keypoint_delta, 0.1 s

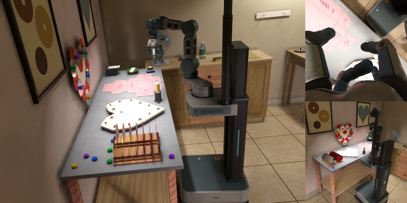R -25 518 1928, 0 100 0, -6 0 -100, 131, tips 0 -75 158, 29 0 158, 0 75 158, 23 0 98. Base. Camera 793, -4 41 91, 100 9 0

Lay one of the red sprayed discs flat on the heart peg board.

R499500497499500496500500505t500500500i500500501m500500500r500500500 B500500500
